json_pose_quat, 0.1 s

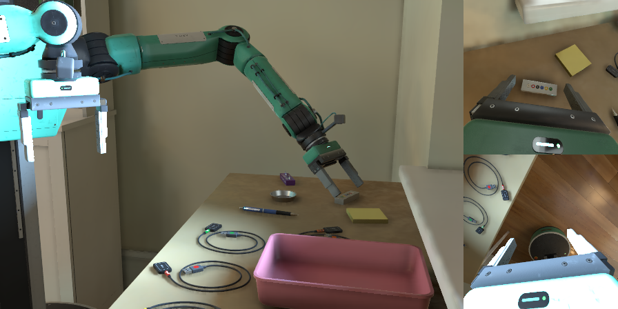R 620 13 209, 0 0 -100, 0 -100 0, 110. L 610 692 36, 67 20 -71, 28 -96 0, 104. Camera 1492 -207 392, -82 52 -22, 54 84 0
{"right": {"position": [0.620, 0.013, 0.209], "rotation": [0.001, 1.000, 0.000, -0.001], "gripper": 0.110}, "left": {"position": [0.610, 0.692, 0.036], "rotation": [0.054, -0.916, -0.129, -0.376], "gripper": 0.104}}

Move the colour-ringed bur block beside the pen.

{"right": {"rotation": [0.000, 1.000, 0.000, -0.001]}, "left": {"position": [0.611, 0.691, 0.024]}}
